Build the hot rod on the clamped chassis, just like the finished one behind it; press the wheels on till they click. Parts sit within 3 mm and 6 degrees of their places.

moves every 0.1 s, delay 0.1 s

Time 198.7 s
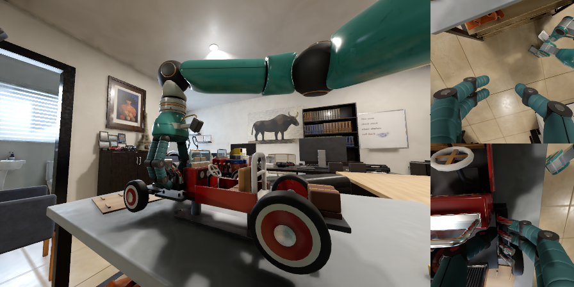C496 R477516333499600499450498414013t500485645i512515646m488514647e550460318 L403484291500600500562500421039t500529645i512472647m488472646e365450232

R500507500
R500506500
R500506500
R500505500
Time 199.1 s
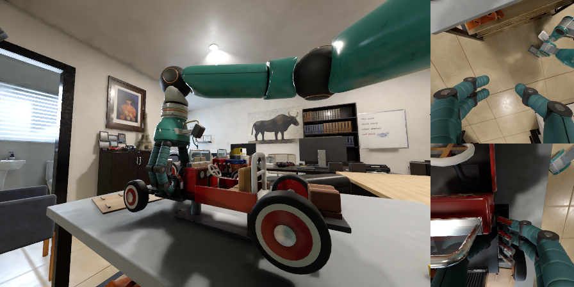C496 R477518333498600499450498413013t500485645i512515646m488514647e550462318 L403484291500600500562500421039t500529645i512472647m488472646e365450232

hold
hold
Rt500507497i500494498m500493497
Rt500500501i500499500m500499500
Rt500498500i500501500m500501500
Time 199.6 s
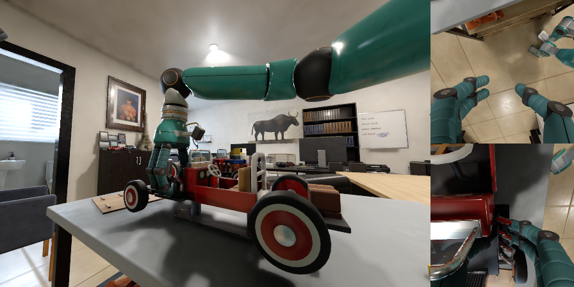C496 R477519333498600499450498413013t500485645i512515647m488514647e550463318 L403484291500600500562500421039t500529645i512472647m488472646e365450232

Rt500497500i500502500m500502500
Rt500496500i500503500m500503500
Rt500491500i500508499m500509499
Rt500487501i500508500m500509500
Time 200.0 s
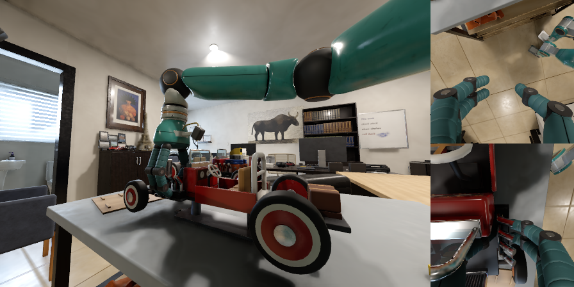C496 R477519333498600499450498413018t500483644i512518647m488518647e550463318 L403484291500600500562500421039t500529645i512472647m488472646e365450232

Rt500487501i500506500m500507500
Rt500489501m500503500
Rt500492501
R501499500t500494501
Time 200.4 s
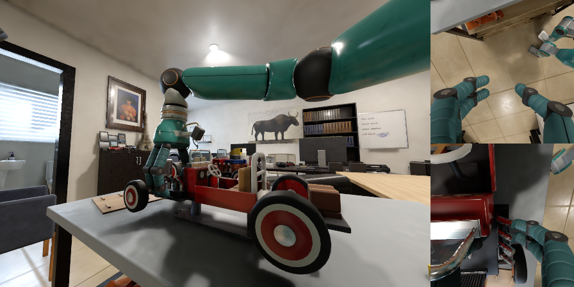C496 R477519333498600499450498413037t500472645i512525647m488526647e550463318 L403484291500600500562500421039t500529645i512472647m488472646e365450232

R501493500
R500480500t500500501e500488498
R500466500t500505500e498480497
R500457500t500506500e496477495
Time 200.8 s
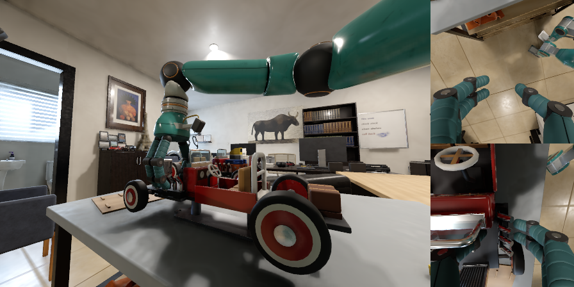C497 R477513333498600499450498413040t500468646i512525647m488526647e550460318 L403484291500600500562500421039t500529645i512472647m488472646e365450232

R500454500e495476494
R501453500e495476493
R503450501e496475492
R515462504500505500500e507482495
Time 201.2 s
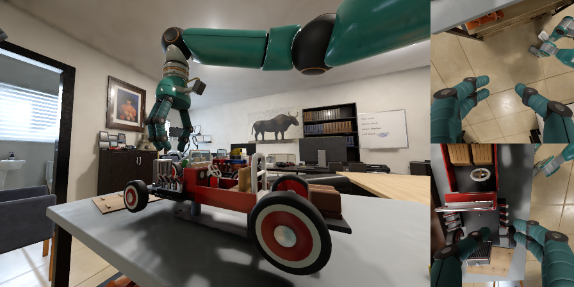C497 R477493333498600499450498413035t500473646i512525647m488526647e549450315 L403484291500600500562500421039t500529645i512472647m488472646e365450232

R533479511500515500500e527489498
R547497516500522500500t500492500i500508500m500508500e542497500
R554509518500525499500t500484500i500517500m500516500
R556517519500526499500t500484500i500516500m500516500
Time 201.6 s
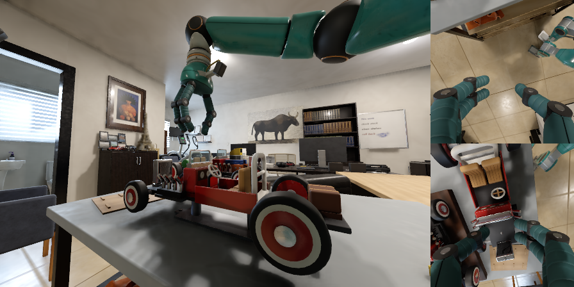C497 R493485338498600500431498428043t500469646i512529647m488529647e559445314 L403484291501600500562500421039t500529645i512472647m488472646e364450232

R556519519500525499500
R556519519500525499500e546508491
R556518519500525500500e544507488
R555518519500525500500i500501500e540508487
